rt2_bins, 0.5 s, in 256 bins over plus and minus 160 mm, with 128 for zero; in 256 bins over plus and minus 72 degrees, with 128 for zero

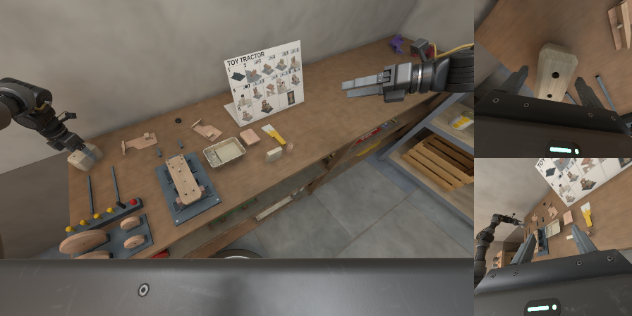R 557 -316 1122, 43 75 -51, 43 -66 -61, 70. L 552 639 831, 0 0 -100, -33 -94 0, 92. Base. Head 0 55. Camera 123 0 1412, 57 0 -82, 0 -100 0

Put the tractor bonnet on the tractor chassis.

0 128 128 128 128 128 128 93 128 128 123 128 128 128 133 128 128 128 128 128
